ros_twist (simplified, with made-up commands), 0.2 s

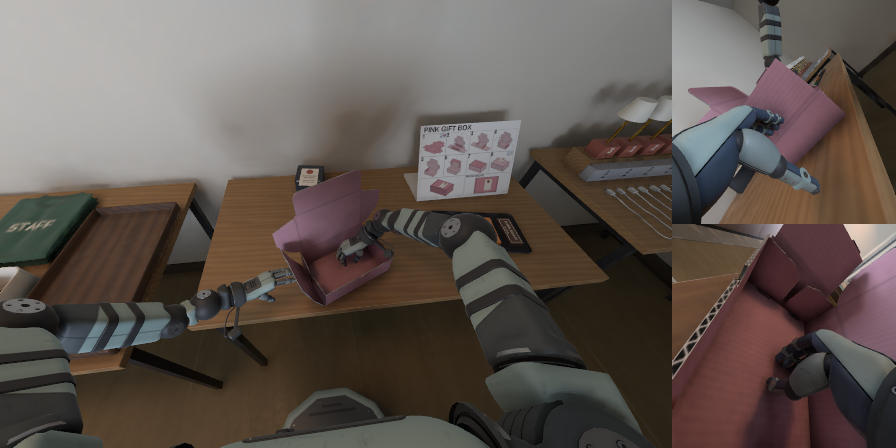R 550 -106 815, -7 2 -100, -2 100 2, 23, tips 10 22 104, 18 58 105, 3 58 105, -11 58 102. L 450 109 871, 24 -52 -82, -34 74 -58, 81, tips 13 11 103, 18 -89 104, 3 -89 105, -10 -88 103. Base. Camera 130 -7 1518, 64 -7 -76, -11 -99 0

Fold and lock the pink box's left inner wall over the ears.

right_twist: {linear: {x: 0.000, y: 0.000, z: 0.000}, angular: {x: 0.00, y: 0.00, z: 0.00}}
right_gripper: {position: 0.026}
right_thumb: {thumb_x: 0.005, thumb_y: -0.001, thumb_z: 0.002}
right_index: {index_x: 0.000, index_y: 0.000, index_z: 0.000}
right_middle: {middle_x: 0.000, middle_y: 0.000, middle_z: 0.000}
right_ring: {ring_x: 0.000, ring_y: 0.000, ring_z: 0.000}
left_twist: {linear: {x: -0.003, y: -0.008, z: 0.011}, angular: {x: -0.09, y: -0.05, z: -0.03}}
left_gripper: {position: 0.081}
left_thumb: {thumb_x: -0.001, thumb_y: -0.010, thumb_z: 0.002}
left_index: {index_x: 0.000, index_y: 0.017, index_z: 0.005}
left_middle: {middle_x: 0.000, middle_y: 0.006, middle_z: 0.000}
left_ring: {ring_x: 0.000, ring_y: 0.006, ring_z: -0.004}
cmd_vel: {linear: {x: 0.000, y: 0.000}, angular: {z: 0.00}}
